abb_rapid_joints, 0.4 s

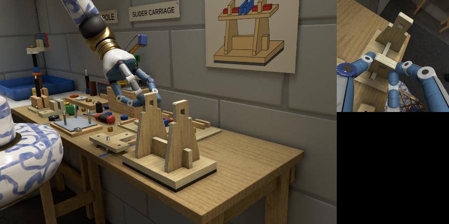R joints -20 15 -7 134 121 -55 53, 396 -106 166, 10 -72 -69, -99 -11 -3, 24, tips 0 -42 153, 8 6 144, -6 5 143. Torso joints 517. Base. Camera 35 -722 331, 56 78 -27, 81 -59 -5
MoveAbsJ [-19.8,15.0,-6.9,134.1,121.1,-54.8,53.3], vmax, fine, tool0;
g_MoveTo 23.6;
Set_thumb [0.0,-41.8,152.9];
Set_index [7.6,5.5,144.3];
Set_middle [-6.5,5.1,143.4];
Set_torso [517.3];
Set_base [0.0,0.0,0.0];

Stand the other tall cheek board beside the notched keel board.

MoveAbsJ [-22.1,15.8,-9.4,134.3,121.0,-53.7,53.8], vmax, fine, tool0;
g_MoveTo 8.5;
Set_thumb [0.0,-43.2,151.9];
Set_index [8.5,4.5,143.3];
Set_middle [-6.9,4.4,142.0];
